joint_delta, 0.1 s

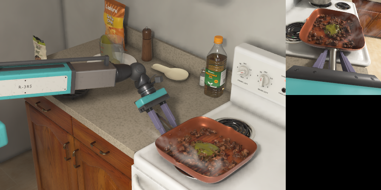R joints 18 82 141 -45 -71 -98, 675 -393 31, 1 -71 -70, -100 -2 0, 52. Torso joints 701. Camera -394 -1410 1060, 58 64 -51, 74 -67 0

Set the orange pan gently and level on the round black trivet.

R500498498493505506460
